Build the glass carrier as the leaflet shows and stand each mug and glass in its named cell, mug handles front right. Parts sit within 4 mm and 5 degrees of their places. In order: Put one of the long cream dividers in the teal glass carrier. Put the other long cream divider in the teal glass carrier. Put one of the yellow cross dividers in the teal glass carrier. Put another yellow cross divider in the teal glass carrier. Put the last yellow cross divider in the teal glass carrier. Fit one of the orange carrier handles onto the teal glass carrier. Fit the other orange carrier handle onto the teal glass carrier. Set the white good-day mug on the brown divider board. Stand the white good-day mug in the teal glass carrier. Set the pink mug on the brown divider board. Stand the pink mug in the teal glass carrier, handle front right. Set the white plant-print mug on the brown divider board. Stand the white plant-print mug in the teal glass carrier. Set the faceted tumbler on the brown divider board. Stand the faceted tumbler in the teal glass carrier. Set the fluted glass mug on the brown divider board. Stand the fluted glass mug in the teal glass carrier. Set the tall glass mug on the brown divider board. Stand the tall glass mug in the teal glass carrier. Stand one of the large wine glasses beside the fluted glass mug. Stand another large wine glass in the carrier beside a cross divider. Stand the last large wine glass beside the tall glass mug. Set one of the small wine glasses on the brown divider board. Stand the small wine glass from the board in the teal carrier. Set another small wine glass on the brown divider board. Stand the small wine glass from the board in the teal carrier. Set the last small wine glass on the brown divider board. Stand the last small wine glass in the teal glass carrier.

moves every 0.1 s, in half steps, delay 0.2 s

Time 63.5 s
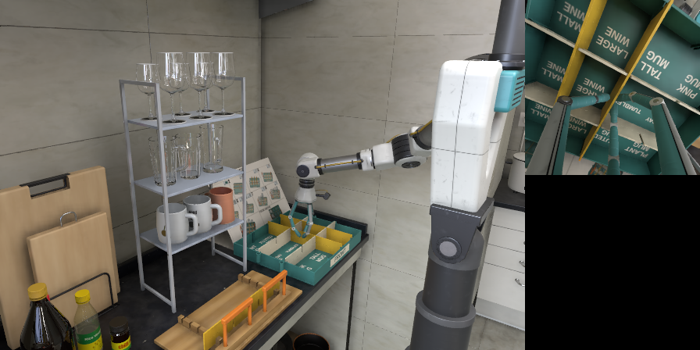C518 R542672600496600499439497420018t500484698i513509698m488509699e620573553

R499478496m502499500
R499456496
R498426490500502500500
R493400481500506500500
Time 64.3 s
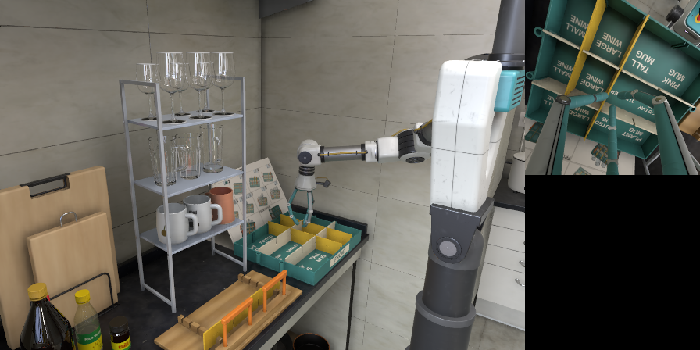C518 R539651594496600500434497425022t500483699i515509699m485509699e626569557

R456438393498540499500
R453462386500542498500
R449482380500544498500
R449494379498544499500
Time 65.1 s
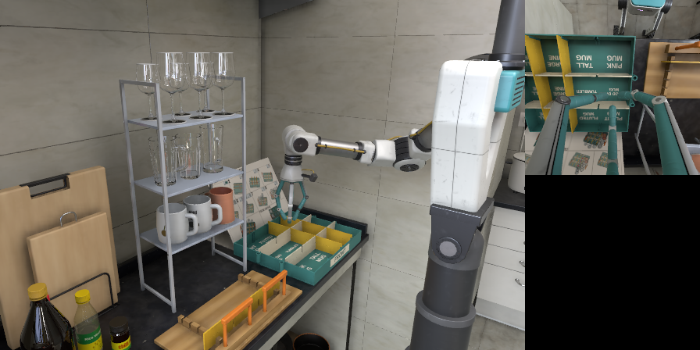C518 R524639559497600500407497463022t500483699i515509699m485509699e615578548

R449500379500546500500
R449498379500544500500
R451500378500544498500
R451500378500544498500
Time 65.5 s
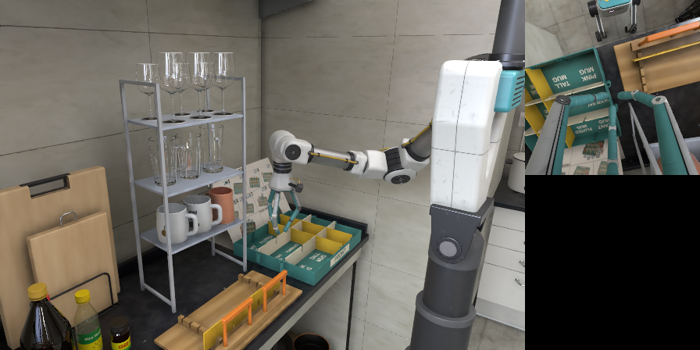C518 R514639535498600501400498494022t500483699i515509699m485509699e605585537

R449500379500546498500
R449500379500546500500
R449508379500546500500
R451522380500544500500
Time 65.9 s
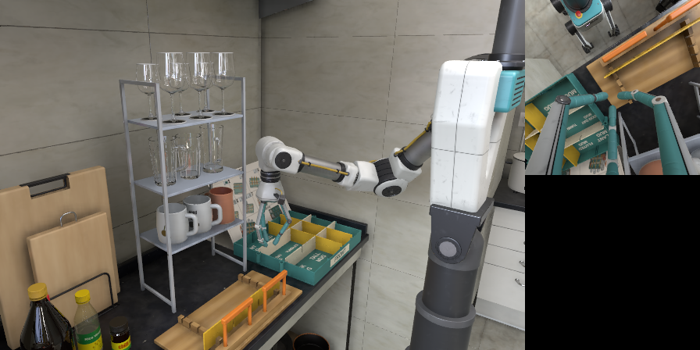C518 R505639514500600501402499521022t500483699i515509699m485509699e593590523

R455546389500540500500
R460566400500536500500
R468578417500532500500
R473578430500526500500
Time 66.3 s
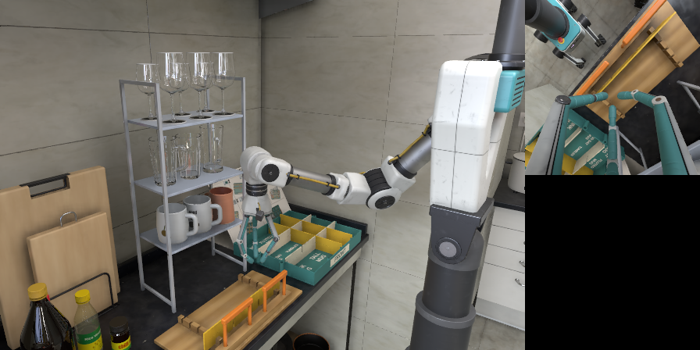C518 R498645496500600500410500543022t500483699i515509699m485509699e585593507

R480562451500518502500
R488544466500512502500
R494522483
hold
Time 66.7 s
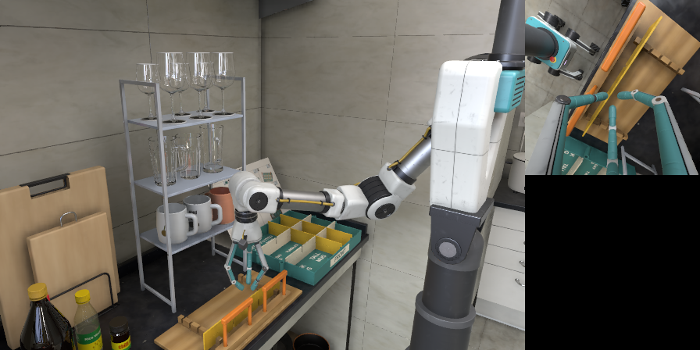C518 R493659484501600500418501557022t500483699i515509699m485509699e582594498

hold
hold
hold
hold
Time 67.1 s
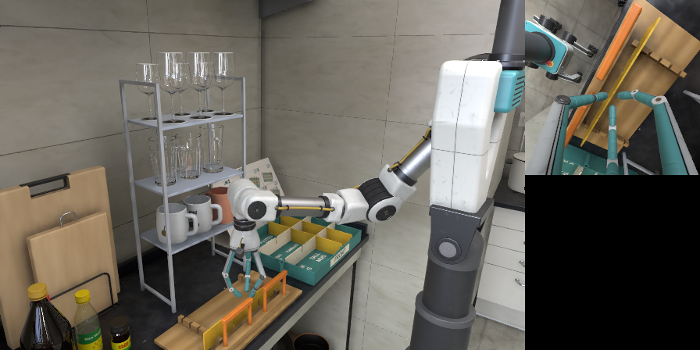C518 R492660484500600500418500558022t500483699i515509699m485509699e582594497

R500500498
hold
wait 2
R499508496
R499520496
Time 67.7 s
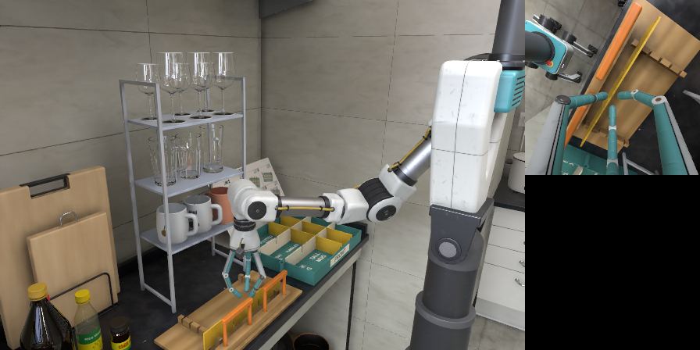C518 R492660484500600500418500558022t500483699i515509699m485509699e582594497

R499532496
R500536498
R500532498
R500524498
